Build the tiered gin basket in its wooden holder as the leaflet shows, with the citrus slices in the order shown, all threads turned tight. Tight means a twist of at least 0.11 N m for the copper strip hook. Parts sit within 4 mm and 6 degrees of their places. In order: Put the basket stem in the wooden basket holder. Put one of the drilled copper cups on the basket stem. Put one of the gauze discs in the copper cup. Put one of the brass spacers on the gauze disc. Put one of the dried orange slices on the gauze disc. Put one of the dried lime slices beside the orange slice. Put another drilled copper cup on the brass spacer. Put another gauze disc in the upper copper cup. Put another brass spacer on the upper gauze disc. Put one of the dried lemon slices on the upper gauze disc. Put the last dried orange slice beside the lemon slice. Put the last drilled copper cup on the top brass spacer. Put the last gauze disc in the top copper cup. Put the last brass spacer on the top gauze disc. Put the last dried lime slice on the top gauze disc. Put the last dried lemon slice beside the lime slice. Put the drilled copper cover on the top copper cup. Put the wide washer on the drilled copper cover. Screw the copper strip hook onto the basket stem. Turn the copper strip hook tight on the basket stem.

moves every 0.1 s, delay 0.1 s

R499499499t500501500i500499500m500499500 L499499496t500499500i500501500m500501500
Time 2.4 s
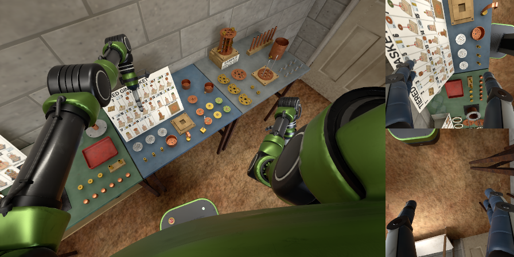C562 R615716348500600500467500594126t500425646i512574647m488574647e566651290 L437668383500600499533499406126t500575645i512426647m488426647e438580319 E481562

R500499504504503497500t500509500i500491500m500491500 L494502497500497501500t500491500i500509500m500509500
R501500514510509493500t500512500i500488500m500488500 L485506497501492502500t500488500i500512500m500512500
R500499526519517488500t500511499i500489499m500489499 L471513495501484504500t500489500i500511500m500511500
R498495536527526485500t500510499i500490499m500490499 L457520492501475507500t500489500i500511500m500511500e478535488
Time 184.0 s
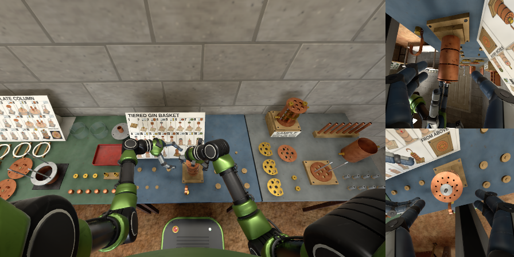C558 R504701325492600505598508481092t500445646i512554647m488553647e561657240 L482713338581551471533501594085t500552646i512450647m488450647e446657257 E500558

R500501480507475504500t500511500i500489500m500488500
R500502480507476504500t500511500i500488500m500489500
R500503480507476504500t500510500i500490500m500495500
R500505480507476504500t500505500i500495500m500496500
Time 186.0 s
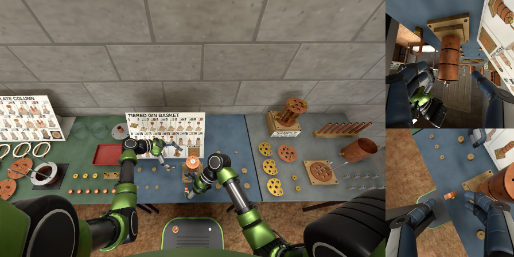C558 R499715302455589508531507595052t500465646i512534646m488534647e563657235 L482713338581551471533501594085t500552646i512450647m488450647e446657258 E500558

R494513499506481503500
R496510499504485502500
R498506499
hold
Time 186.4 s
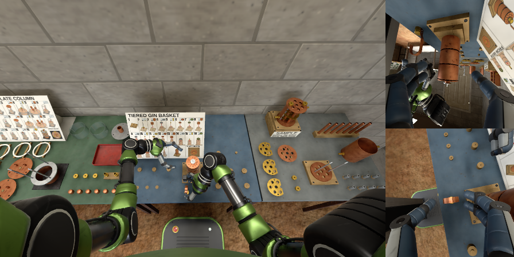C558 R496720302450587503509501600052t500465646i512534646m488534647e561657240 L482713338581551471533501594085t500552646i512450647m488450647e446657257 E500558

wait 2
R500499499
hold
R500503499501500500500t500502500i500499500m500499500
R500509499t500505499i500496499m500496499
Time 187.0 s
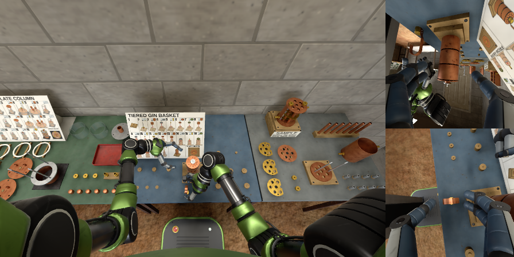C558 R496720302450587502505501600052t500465646i512534646m488534647e561657241 L482713338581551471533501594085t500552646i512450647m488450647e446657257 E500558

R500515499t500501500i500499500m500499500
R500519499t500504499i500496500m500496500
R500520499t500501500i500500501m500499500
R500520499t500505500i500497500m500497500
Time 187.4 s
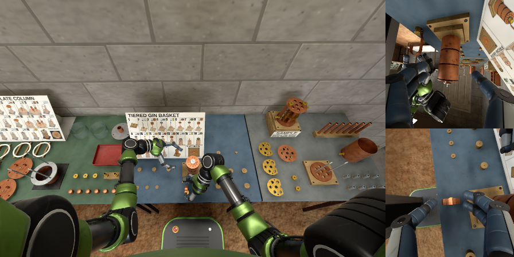C558 R496724302450587503505500600047t500468645i512532646m488532646e560657242 L482713338581551471533501594085t500552646i512450647m488450647e446657257 E500558

R500518499t500498500i500500501m500500501
R500514499i500501500
R501510499t500497500i500501500m500501500
hold
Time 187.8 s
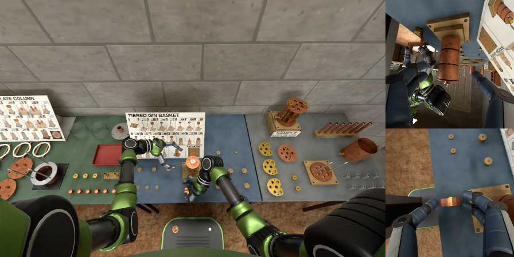C558 R496731302450587503505500600045t500468645i512531647m488531647e560657243 L482713338581551471533501594085t500552646i512450647m488450647e446657257 E500558

hold
R500500499
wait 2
Rt500504501i500495500m500495500
hold
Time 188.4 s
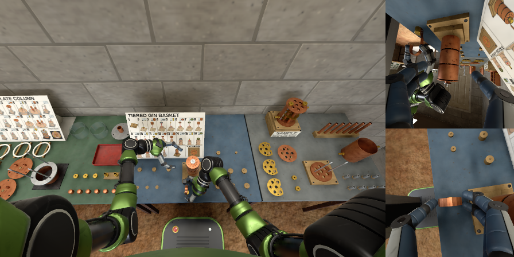C558 R496732302450587503505500600046t500468645i512531647m488531647e560657243 L482713338581551471533501594085t500552646i512450647m488450647e446657257 E500558

Rt500505500i500495500m500495500
Rt500505500i500495500m500495500
Rt500501500i500495500m500499500
Rt500502499i500499499m500498499
Rt500506498i500497499m500496499
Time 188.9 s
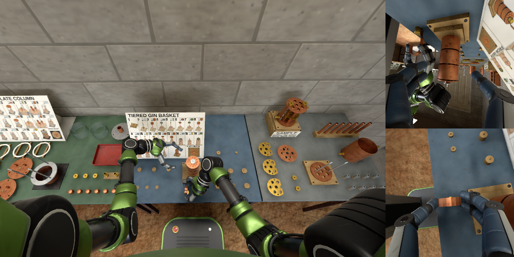C558 R496732302450587503505500600038t500471646i512526647m488527647e560657243 L482713338581551471533501594085t500552646i512450647m488450647e446657257 E500558

Rt500508498i500496499m500494499
R500493499501501501500i500495499
R500482499501503501500
R501472500500507500500
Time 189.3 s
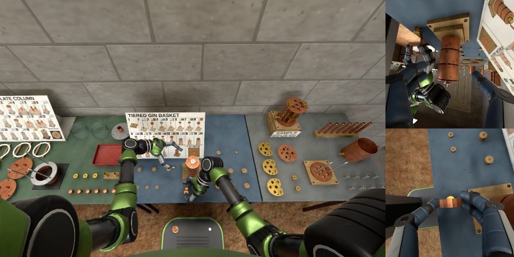C558 R496731302450587503506499600036t500473645i512526647m488527647e560657243 L482713338581551471533501594085t500552646i512450647m488450647e446657257 E500558

R501467502500513500500
R501466504500519500500
R501466506500522501500
R501466507500524501500
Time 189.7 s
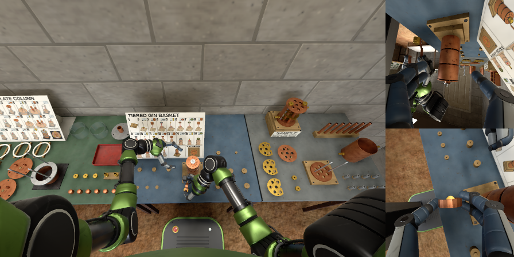C558 R496721303451587511521499598036t500473645i512525647m488527647e562657238 L482713338581550471533501594085t500552646i512450647m488450647e446657257 E500558

R501466509500524501500
R502466509500524500500
R502466509500524500500
R501466509500524501500
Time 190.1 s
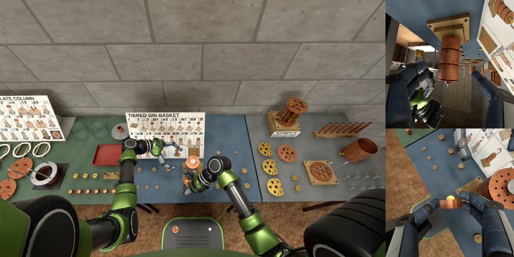C558 R496710307456587523546499589036t500473645i512525647m488527647e565656232 L482713338581551471533501594085t500552646i512450647m488450647e446657258 E500558

R501466509500524501500
R501466510501524501500
R501466511501524500500
R501467510501524500500
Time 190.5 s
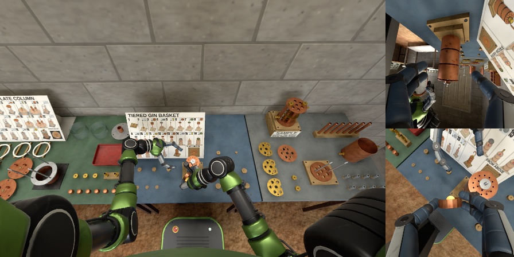C558 R497699310464587534568500573036t500473645i512525647m488527647e568655227 L482713338581551471533501594085t500552646i512450647m488450647e446657258 E500558

R501466510500524500500
R501466510500524501500
R500467509501523501500
R500471508501520501500
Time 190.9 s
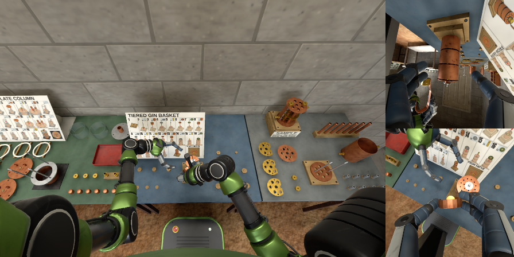C558 R497689314474587543585499552036t500473645i512525647m488527647e570655226 L482713338581551471533501594085t500552646i512450647m488450647e446657258 E500558

R500477506501516501500
R500483504500511501500
hold
R500495500501503500500
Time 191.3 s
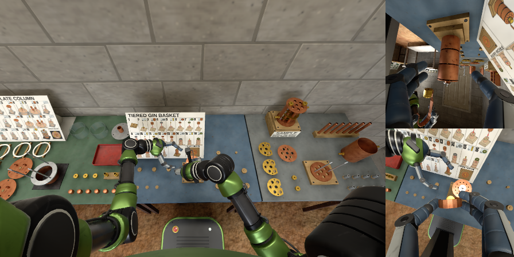C558 R498682317482586547593500536036t500473645i512525647m488527647e571655227 L482713338581551471533501594085t500552646i512450647m488450647e446657258 E500558

hold
hold
Rt500505499m500493498
L502500498
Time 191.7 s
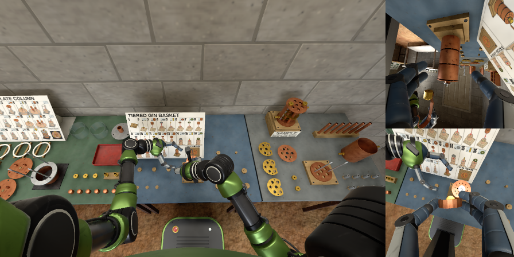C558 R498681317483586548594500535036t500473645i512525647m488527647e571655227 L482713338581551471533501594085t500552646i512450647m488450647e446657258 E500558

L511500495
L521500491
L531499487501500499500
L537499485
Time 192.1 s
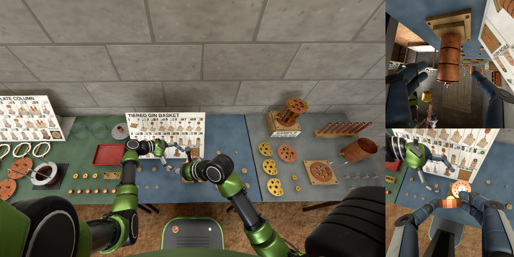C558 R498681317483586548594500535036t500473645i512525646m488527647e571655227 L486713337581551471533501594085t500552646i512450647m488450647e446657256 E500558

L538499484
L535499486
L530499488
L525499491
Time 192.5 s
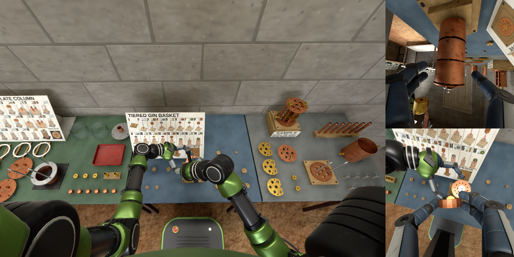C558 R497681317483586548594500535036t500473645i512525646m488527647e571655228 L497713333582550471533500594085t500552646i512450647m488450647e448657251 E500558

L517500493
hold
hold
hold
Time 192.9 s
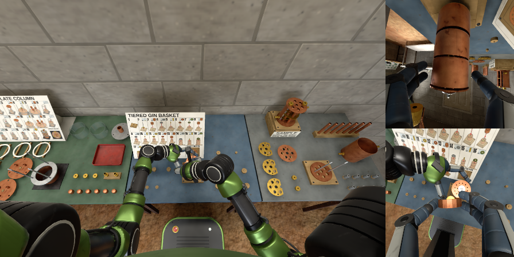C558 R498681317483586548594500535036t500473645i512525646m488527647e571655228 L503714331582550471533500594085t500552646i512450647m488450647e448657248 E500558

hold
L500499499t500497500i500504500m500504500
Lt500496500m500505500
Li500504500m500505500
Lt500496500i500505500m500505500
Lt500496500m500505500
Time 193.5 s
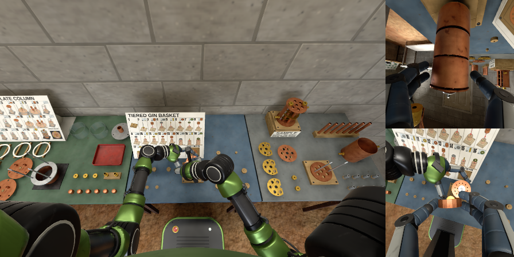C558 R498681317483586548594500535036t500473645i512525646m488527647e571655228 L503713331582550471533500594078t500548646i512453647m488454647e448657248 E500558

Lt500496500i500505500m500505500
Lt500496500i500505500m500505500
Lt500496500i500505500m500505500
Lt500496500i500505500m500505500
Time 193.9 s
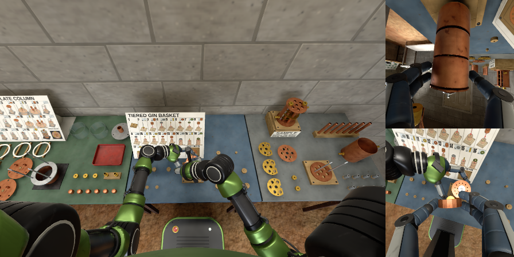C558 R498681317483586548594500535036t500473645i512525646m488527647e571655228 L503713331582550471533500594068t500544646i512459647m488459647e448657248 E500558

Lt500496500i500505500m500505500
Lt500500499i500500499m500505500
Lt500491498i500507499m500507499
Lt500480496i500515498m500513498
Lt500472493i500521496m500520496
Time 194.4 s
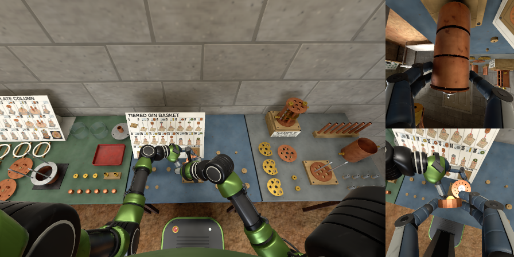C558 R498681317483586548594500535036t500473645i512525646m488527647e571655228 L503713331582550471533500594061t500541645i512462646m488464647e448657248 E500558

hold
Lt500473493i500523495m500522495
Lt500473494
hold
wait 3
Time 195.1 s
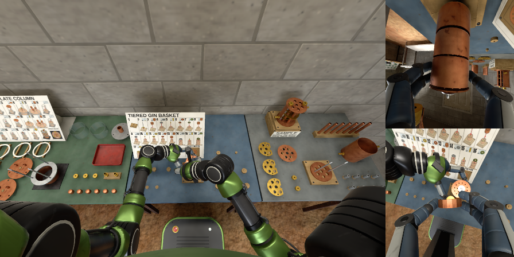C558 R498681317483586548594500535036t500473645i512525646m488527647e571655227 L503713331582550471533500594058t500539644i512462646m488464646e448657248 E500558

L500500499
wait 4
L499500499
hold
hold
R504501509498500499500
R508502519497500498500
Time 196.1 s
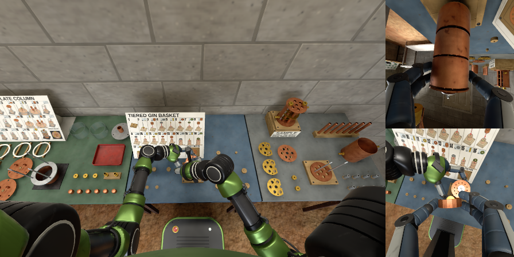C558 R498681317483586548594500535036t500473645i512525646m488527647e571655228 L503714331582550471533500594058t500539644i512462646m488464646e448657248 E500558

R512503529496500498500
R514503533495500498500
R512502528496500498500
R508501520497500498500
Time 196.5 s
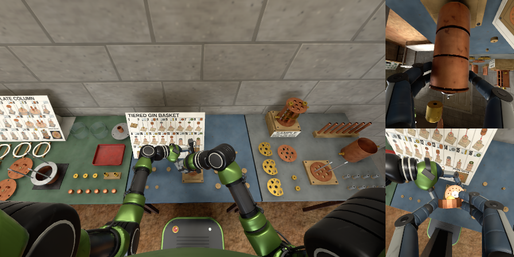C558 R501682326484589543594500535035t500473645i512525646m488527647e565656233 L503714331582550471533500594058t500539644i512462646m488464646e448657248 E500558

R505500510
hold
hold
hold
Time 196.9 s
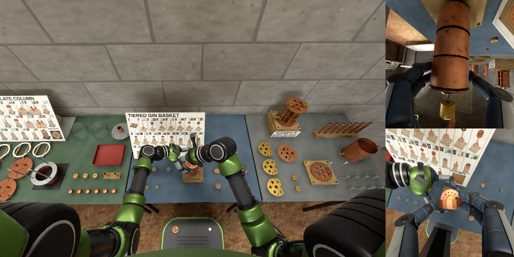C558 R503683330486590542594499535035t500473645i512525646m488527647e562657237 L503714331582550471533500594058t500539644i512462646m488464646e448657248 E500558

R500501499499500501500
R500503499
R500505499
R500505499
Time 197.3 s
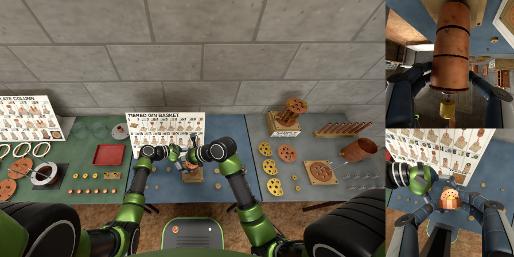C558 R503683330485590541594500535035t500473645i512525646m488527647e562657238 L503714331582550471533500594058t500539644i512462646m488464646e448657248 E500558

R500506499
R500505499
R500505499
R500504499500501500500
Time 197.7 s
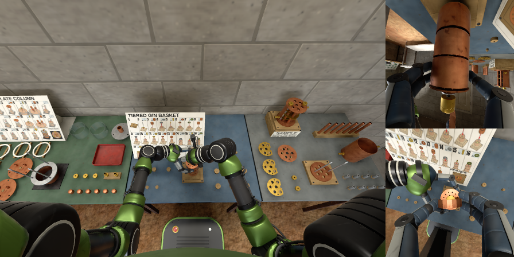C558 R503685330485590541594500535035t500473645i512525646m488527647e562657237 L503714331582550471533500594059t500539644i512462646m488464646e448657248 E500558

R500502499500508500500
R500501498500516500500
R499501498500522500500
R498501498500525500500
